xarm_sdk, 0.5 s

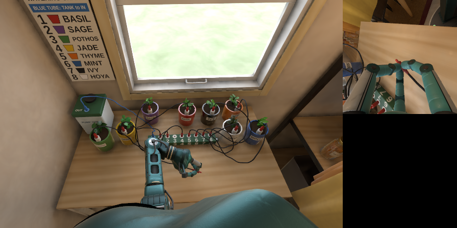R 226 -317 68, -54 -38 -75, 62 43 -66, 3, tips 0 -5 145, 11 6 150, -10 6 150. Base. Head -40 52. Camera 88 -49 842, 47 -40 -78, -65 -76 0
arm.set_servo_cartesian([226.0, -317.2, 67.8, -138.9, 0.1, 124.7])
arm.set_gripper_position(15)
arm.move_thumb(0.0, -5.5, 145.5)
arm.move_index(10.6, 6.1, 149.8)
arm.move_middle(-9.5, 5.5, 149.9)
base.move(0.0, 0.0, 0.0)
head.move(-40.2, 51.6)

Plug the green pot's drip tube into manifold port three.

arm.set_servo_cartesian([272.9, -335.1, 129.4, -158.9, 19.7, 123.8])
arm.set_gripper_position(143)
arm.move_thumb(0.0, -5.4, 145.6)
arm.move_index(-25.3, -12.8, 116.9)
arm.move_middle(26.1, -13.3, 117.0)
head.move(-40.1, 51.6)
